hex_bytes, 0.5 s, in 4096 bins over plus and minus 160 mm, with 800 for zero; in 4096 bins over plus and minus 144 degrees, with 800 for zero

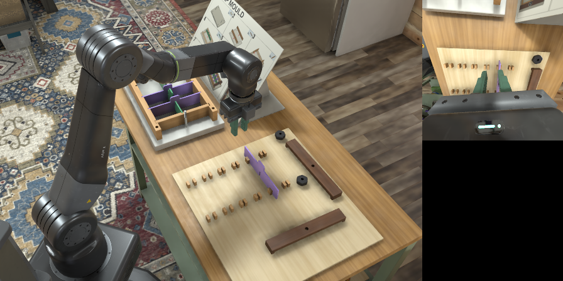R 76 943 885, -1 100 0, 83 1 56, 24. Base. Camera 1084, 0 75 67, 100 1 0

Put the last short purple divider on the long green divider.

48D8B89A47FF7FD857C77800800800
